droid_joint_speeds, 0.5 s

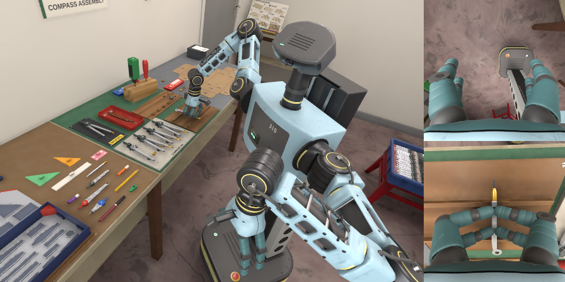R joints 35 139 -77 134 105 -45 -46, 181 -489 5, 0 0 -100, 77 63 0, 0, tips 19 -7 108, 19 8 108, -19 8 108, -19 -8 108. L joints 91 72 -62 121 106 -115 142, 369 290 208, 1 0 -100, 0 -100 0, 112, tips 19 66 131, 19 -66 131, -19 -66 131, -19 66 131. Torso joints 598. Base. Camera 597 520 731, -37 -69 -62, -91 39 11

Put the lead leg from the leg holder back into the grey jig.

[0.02, 0.04, 0.02, 0.01, 0.04, -0.04, -0.03, 1.00, 0.000, 0.005, -0.003, 0.000, -0.007, -0.005, 0.000, -0.008, -0.006, 0.000, 0.007, -0.004, 0.00, 0.00, 0.00, 0.00, 0.00, 0.00, 0.00, 0.00, 0.000, 0.000, 0.000, 0.000, 0.000, 0.000, 0.000, 0.000, 0.000, 0.000, 0.000, 0.000, 0.000, 0.000, 0.000, 0.000]
